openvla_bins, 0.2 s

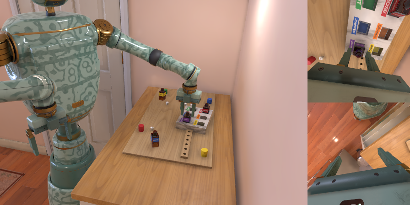R -347 141 821, -1 89 45, 66 -34 67, 110. L 166 52 1168, 0 89 46, 93 18 -33, 42. Base. Camera 1526, 0 -89 -45

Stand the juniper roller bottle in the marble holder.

128 128 128 128 128 128 255 116 114 108 128 119 123 98 128 128 128
